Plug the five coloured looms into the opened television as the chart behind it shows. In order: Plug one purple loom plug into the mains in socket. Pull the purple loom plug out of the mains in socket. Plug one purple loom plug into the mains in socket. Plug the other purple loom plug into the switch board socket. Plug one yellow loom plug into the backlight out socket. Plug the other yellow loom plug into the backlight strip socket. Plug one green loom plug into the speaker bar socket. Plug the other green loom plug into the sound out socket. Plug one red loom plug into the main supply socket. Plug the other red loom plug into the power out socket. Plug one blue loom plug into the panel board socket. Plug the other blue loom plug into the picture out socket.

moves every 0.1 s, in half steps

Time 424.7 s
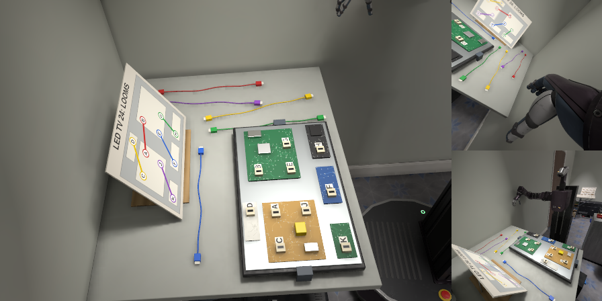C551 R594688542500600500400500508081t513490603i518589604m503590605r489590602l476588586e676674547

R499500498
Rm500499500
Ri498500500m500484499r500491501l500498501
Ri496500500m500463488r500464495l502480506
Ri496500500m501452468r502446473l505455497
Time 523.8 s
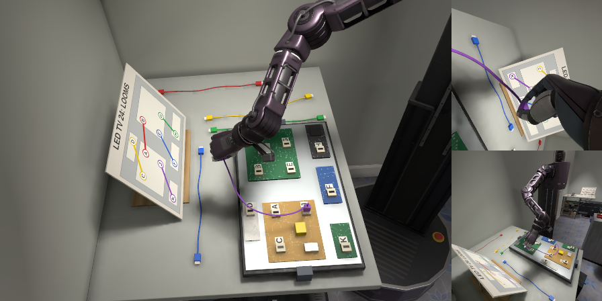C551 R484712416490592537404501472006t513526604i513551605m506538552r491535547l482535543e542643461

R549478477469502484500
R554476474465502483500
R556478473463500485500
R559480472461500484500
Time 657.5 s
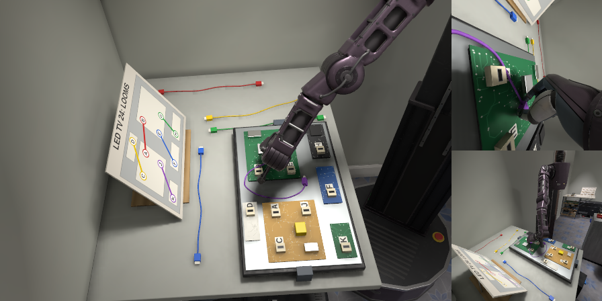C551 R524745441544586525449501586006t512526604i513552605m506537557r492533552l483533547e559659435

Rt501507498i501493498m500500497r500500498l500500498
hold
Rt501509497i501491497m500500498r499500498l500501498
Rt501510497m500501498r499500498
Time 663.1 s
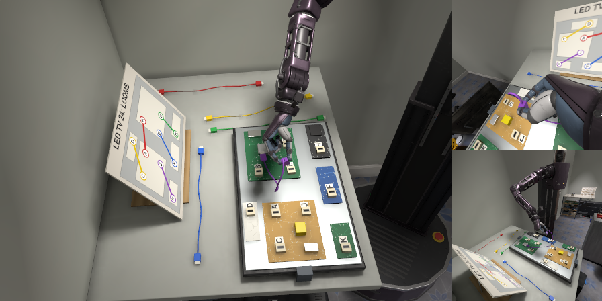C551 R524706405531561427405527482004t514528604i513552605m506537552r492536547l482535543e551641499

R545580428491520524500
R555582443494518527500
R558584459496516528500
R554578473499512525500
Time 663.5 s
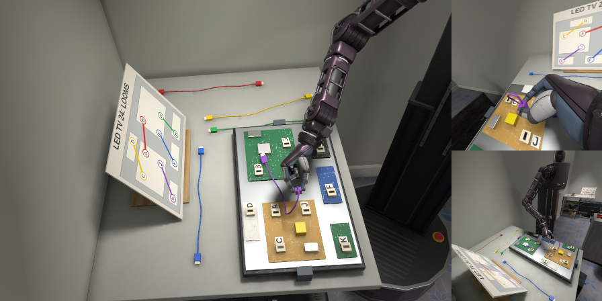C551 R534723395511561422401509493004t514528604i513552605m506537552r492536547l482535543e577672489

R548570481501508519500
R536558486500504515500
R522544490502502509500
R510526495
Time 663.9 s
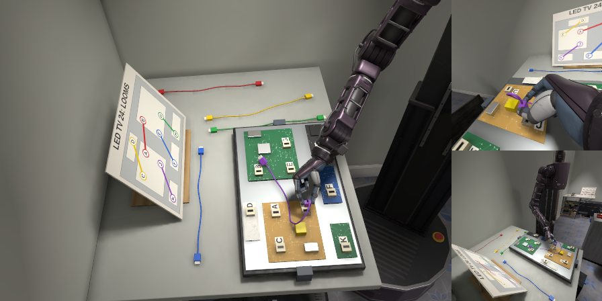C551 R540734393504562422400501496004t514528604i513552605m506537552r492536547l482535543e595681480

R503516497t502524490i505474488
Rt500515495i503482493l500501499
R502502499t500511497i503486495
Ri502486495
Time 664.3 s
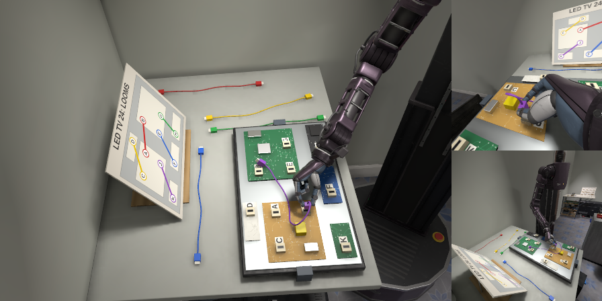C551 R540736393504562422400501496006t513526604i513552605m506537552r492536546l482536542e596682478

Ri502487495
R501498498
hold
hold
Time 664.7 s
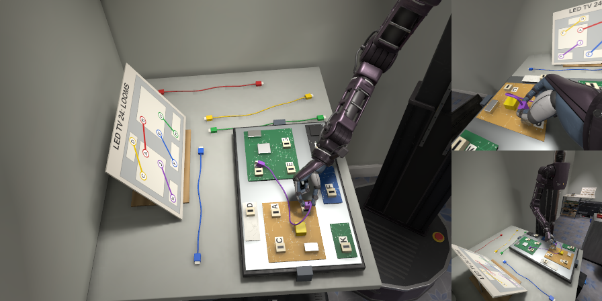C551 R540736393504562422400501496006t512526605i513551605m506537552r492536546l482536542e596682478

Rt502514495i502488496
hold
hold
hold
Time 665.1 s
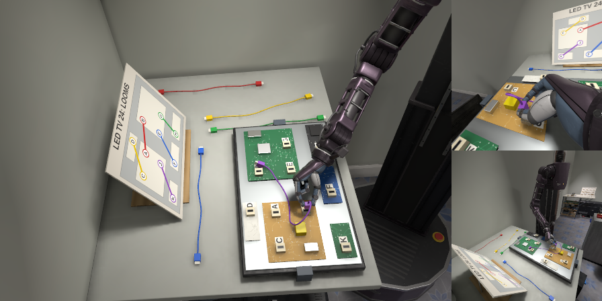C551 R540735393504562422400501496006t513526604i513551605m506537552r492536546l482536542e596682478

R501500498
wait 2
R501504498
R501508496499502502500t501512497i502489497
R501512496t501510497i501491497
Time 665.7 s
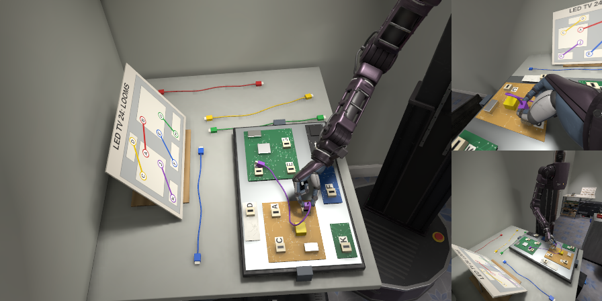C551 R540736392503562422400500496006t513526604i513552605m506537552r492536546l482536542e597682477

R501514498
R501512498506500500500t501509498i501491497
R501510498513500500500t501508498i501492498
R500506500521502500500l500499501e480496504
